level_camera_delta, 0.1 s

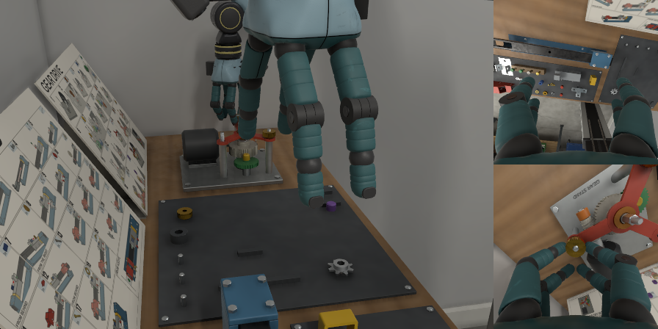R -45 329 1069, 0 100 -1, -33 -1 -94, 22, tips 18 -19 131, 19 19 131, -19 9 128, -19 -9 128. L 36 130 338, 0 100 0, -31 0 95, 112, tips 19 66 131, 19 -66 131, -19 -66 131, -19 66 131. Base. Camera 1286, -1 39 92, 100 2 0

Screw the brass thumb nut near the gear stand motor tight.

R506499509500571500485t501506498i500491497m500500500r500500500 L500500500 B500500500
